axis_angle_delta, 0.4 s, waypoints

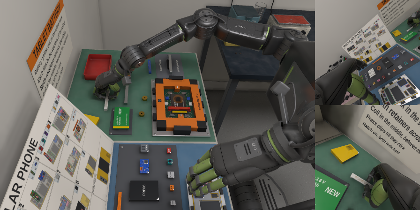R 707 -165 -6, 1 3 -100, 100 -2 1, 2, tips 17 34 106, 19 57 108, 6 44 64, -9 41 57, -20 39 54. L 409 297 247, 0 0 -100, -100 0 0, 96, tips 15 12 123, 21 -106 124, 4 -106 125, -13 -107 122, -28 -104 102. Base. Camera 577 536 710, -7 -68 -73, -100 3 7

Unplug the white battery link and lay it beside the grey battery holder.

right position: -0.1 0.1 0.2; gripper: 0.5; thumb: 0.0 -0.4 0.0; index: -0.1 0.3 0.0; middle: 0.0 0.0 0.0; ring: 0.0 0.0 0.0; little: 0.1 0.0 0.0
left position: 0.0 0.0 0.0
base: 0.0 0.0 0.0
